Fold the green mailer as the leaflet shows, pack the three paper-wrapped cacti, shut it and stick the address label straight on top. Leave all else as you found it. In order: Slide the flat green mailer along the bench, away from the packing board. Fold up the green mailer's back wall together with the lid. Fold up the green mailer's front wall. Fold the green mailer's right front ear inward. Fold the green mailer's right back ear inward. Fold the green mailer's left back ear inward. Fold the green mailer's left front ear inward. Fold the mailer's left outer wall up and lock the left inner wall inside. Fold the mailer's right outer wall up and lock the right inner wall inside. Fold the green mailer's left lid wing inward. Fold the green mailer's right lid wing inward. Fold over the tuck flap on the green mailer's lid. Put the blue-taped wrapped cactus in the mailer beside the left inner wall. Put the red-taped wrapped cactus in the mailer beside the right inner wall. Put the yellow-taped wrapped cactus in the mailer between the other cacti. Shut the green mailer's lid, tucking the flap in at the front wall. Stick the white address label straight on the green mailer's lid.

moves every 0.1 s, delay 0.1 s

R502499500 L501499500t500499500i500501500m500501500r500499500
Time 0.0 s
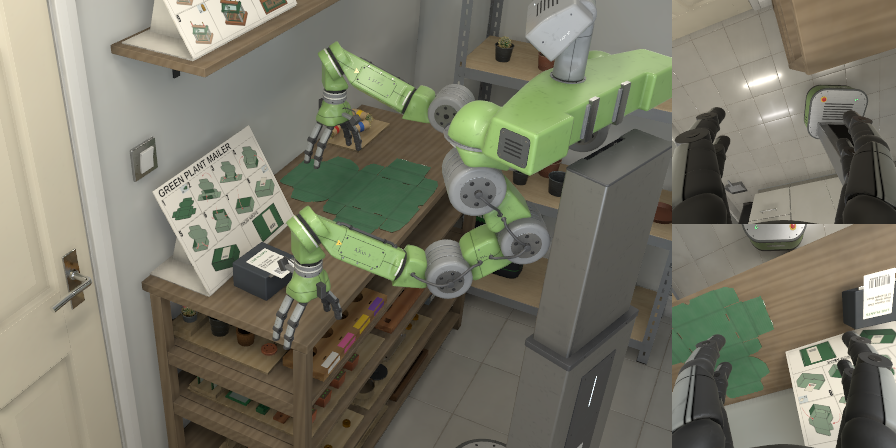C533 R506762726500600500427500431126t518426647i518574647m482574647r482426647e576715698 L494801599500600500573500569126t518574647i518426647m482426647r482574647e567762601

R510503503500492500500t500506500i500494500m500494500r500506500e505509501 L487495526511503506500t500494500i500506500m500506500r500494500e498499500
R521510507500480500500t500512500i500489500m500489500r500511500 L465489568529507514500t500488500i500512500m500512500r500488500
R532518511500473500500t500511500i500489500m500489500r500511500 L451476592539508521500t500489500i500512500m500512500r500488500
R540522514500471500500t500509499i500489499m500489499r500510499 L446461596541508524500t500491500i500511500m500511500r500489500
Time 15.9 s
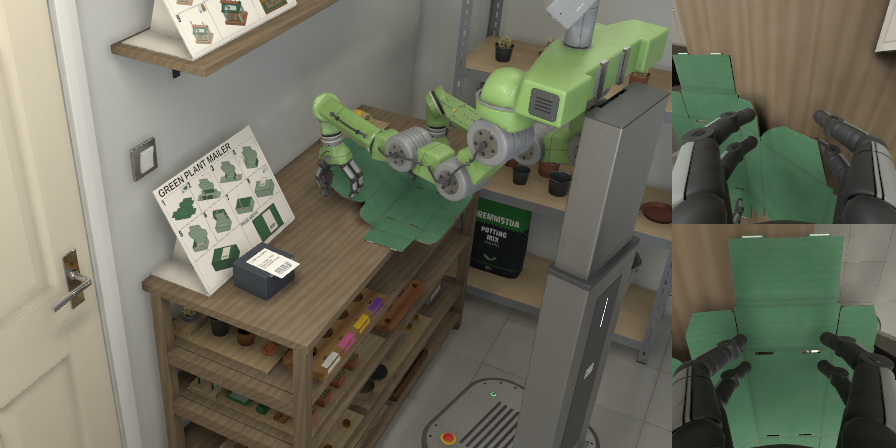C533 R583822804501600500588500453081t518451647i518548646m482549646r482451647e642767754 L513812761519598490414521546064t518540647i518460647m482460647r482539646e554750711

R523508543
R521514537
R514516521
R507516506
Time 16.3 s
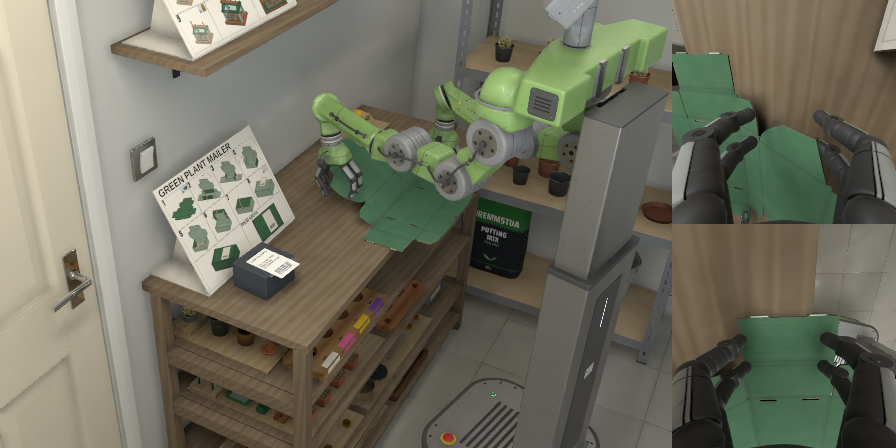C533 R592826821501600499588499453081t518451647i518549646m482549646r482451647e642767762 L512812762519598490414521546064t518540647i518460647m482460647r482539646e554750711

R503515498
R504517496
R504518496m500500501
Ri500501501r500500501
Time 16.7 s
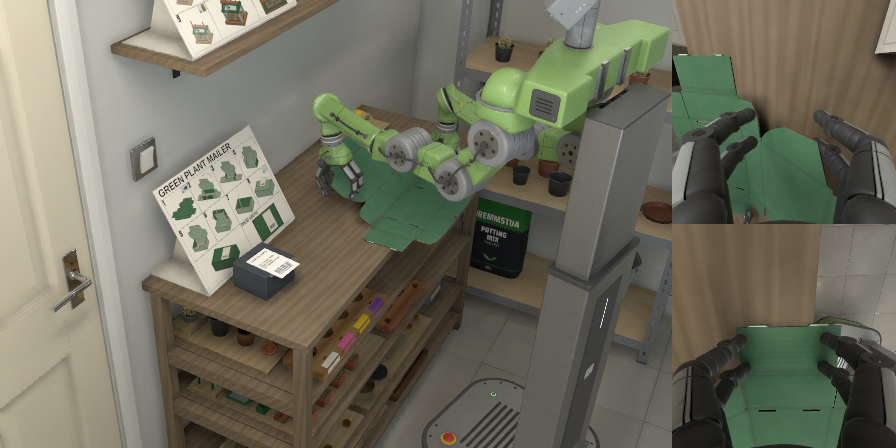C533 R593828822500600501588500453081t518451647i518548646m482548645r482450646e642768763 L513812761519598491414521546064t518540647i518460647m482460647r482540646e554750711

Rm500501502
Rm500501502
Ri500501502r500500502
Rm500501502
R504518496i500501502m500501502 L501500502
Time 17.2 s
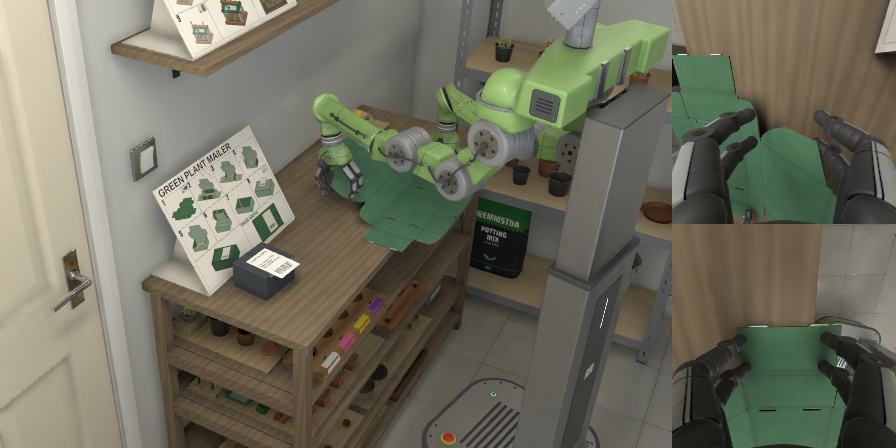C533 R592828822500600500588500453081t518451647i518549646m482549646r482451646e642768763 L513812761519598491414521546064t518540647i518460647m482460647r482540646e554750711

L501500504
hold
Ri500502501
hold
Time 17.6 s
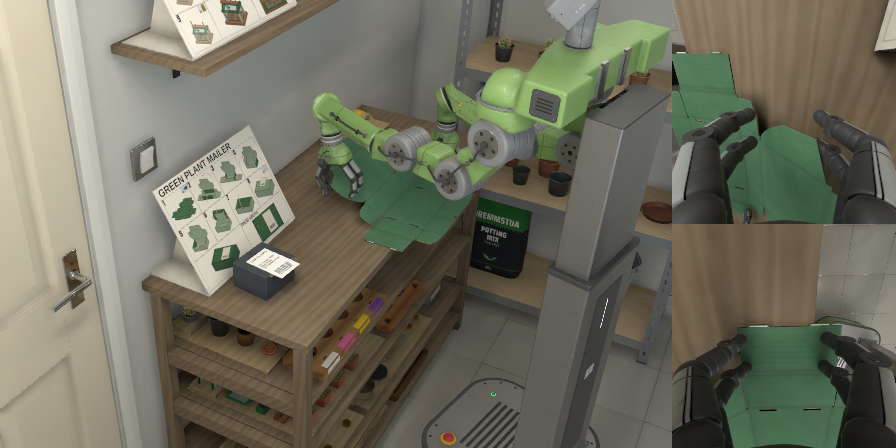C533 R592828822500600500588500453082t518451647i518549647m482549647r482452646e642768763 L513812762519598491414521546064t518540647i518460647m482460647r482540646e554750712

Rr500499502
L502498500
Rr500498502 L510487496500500501500
L520476491501500502500
Rr500497501 L527470487502500504500
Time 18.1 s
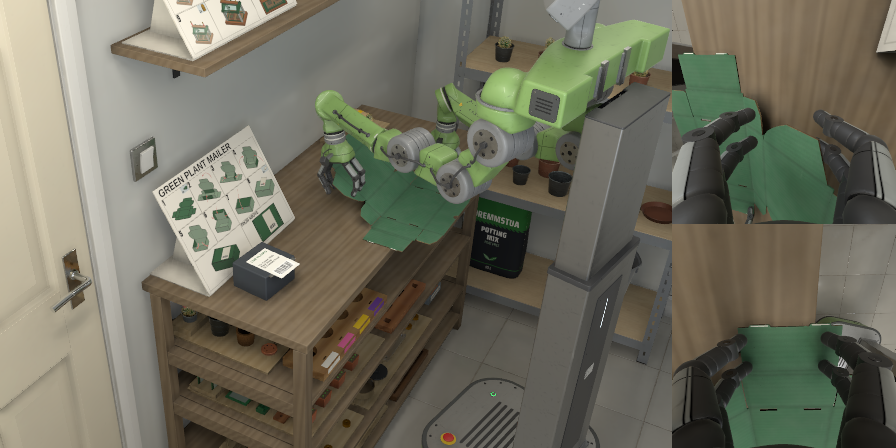C533 R592828822500600501588500453082t518451647i518549647m482550647r482453647e642768763 L515808760517598491413520546064t518540647i518460647m482460647r482540646e555750711

L531469486502501505500
L536476487502501506500r500500501
Ri500501500r500497501 L541486489503500507500
L544499487504502507500
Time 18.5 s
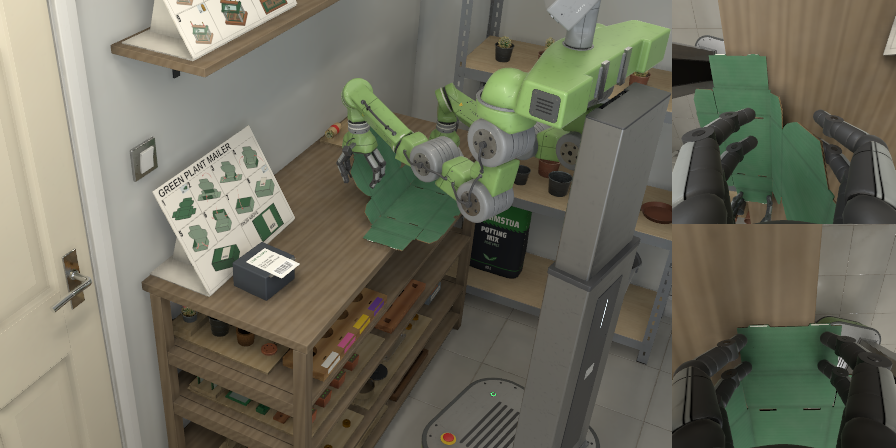C533 R592828822500600501588500453082t518451647i518549647m482549647r482452647e642768763 L531796754506600497412507547064t518540647i518460647m482460647r482543647e573752697

L543511484503506506500r500497500
Rr500496501 L534523487501514503500r500495500
L524529491500524501500
Ri500503500 L519526490499531500500r500494499
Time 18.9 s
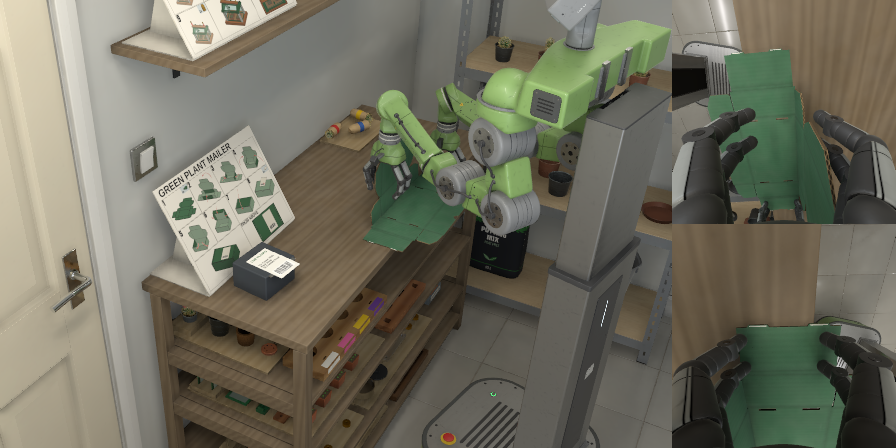C533 R593828822500600500588500453081t518451647i518548647m482548647r482451647e642768763 L546804748499600501423499564064t518540647i518460647m482460647r482543647e585761685

L518520486499535499500r500494499
L518518486499535499500r500494499
Ri500503501 L517519488499532500500r500495500
Rr500497500 L516522491499524500500
